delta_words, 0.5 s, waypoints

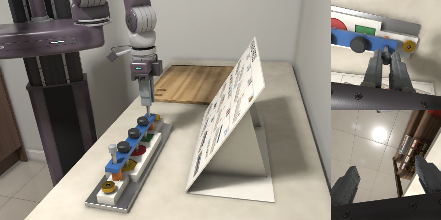R -490 154 744, 0 100 0, 98 0 22, 94. L -69 337 797, 0 100 0, 26 0 97, 17. Base. Camera 465, -2 42 91, 100 6 0

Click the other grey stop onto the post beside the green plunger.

R left 1 away 1 tipaway 0 L left 1 down 13 away 1 tipaway 0 close 17 B500500500
